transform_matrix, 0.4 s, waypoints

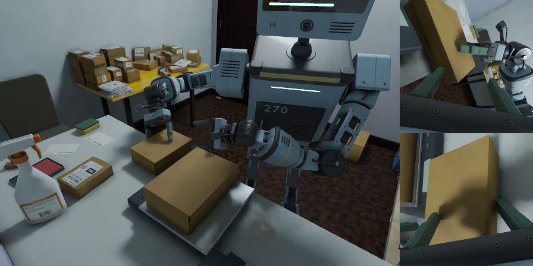R 319 -490 953, 60 31 -74, -10 -89 -45, 104. L 306 -338 999, -18 -94 -30, -64 -12 75, 82. Camera 1056 -100 1494, -82 -24 -53, -28 96 0
right matrix: 0.793 -0.100 0.601 0.319 -0.346 -0.886 0.309 -0.490 0.502 -0.453 -0.737 0.953; gripper: 0.104
left matrix: 0.744 -0.645 -0.176 0.306 -0.328 -0.123 -0.937 -0.338 0.582 0.755 -0.302 0.999; gripper: 0.082

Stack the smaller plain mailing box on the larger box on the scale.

right matrix: 0.800 -0.095 0.593 0.313 -0.337 -0.888 0.312 -0.481 0.497 -0.449 -0.742 0.951
left matrix: 0.744 -0.644 -0.176 0.306 -0.327 -0.123 -0.937 -0.338 0.582 0.755 -0.302 0.999
